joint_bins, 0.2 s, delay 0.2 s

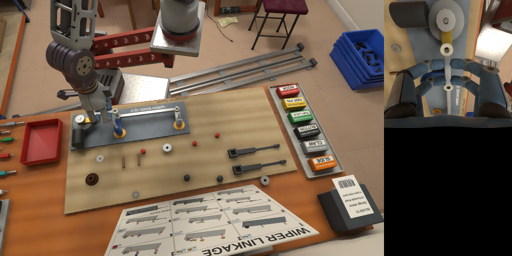R joints 112 32 112 0 36 142, 103 -476 869, 0 0 -100, -29 96 0, 7, tips 18 -12 130, 18 11 130, -18 11 130, -18 -12 130. Torso joints 381. Base. Camera 405 -814 1508, 0 46 -89, 99 11 5

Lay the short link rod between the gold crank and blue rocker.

128 130 128 128 126 128 0 128 128 128 128 128 128 128 128 128 128 128 128 128 128 128 128
